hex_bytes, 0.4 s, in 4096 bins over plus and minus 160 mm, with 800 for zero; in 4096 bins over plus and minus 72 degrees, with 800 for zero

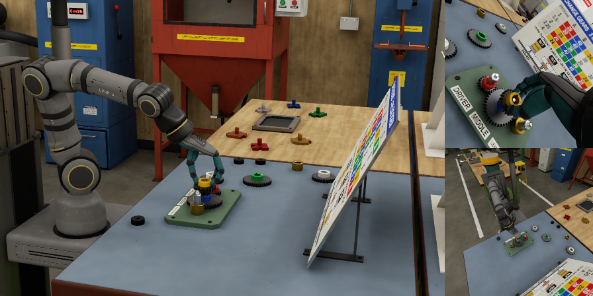R -35 486 1350, 0 100 0, 100 0 -3, 24, tips 12 22 104, 20 59 105, 5 58 105. Base. Camera 558, 0 29 96, 100 -1 0

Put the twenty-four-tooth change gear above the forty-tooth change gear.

80880887B800800800E2980C7F57FF80080080080E7FE7ED800800800
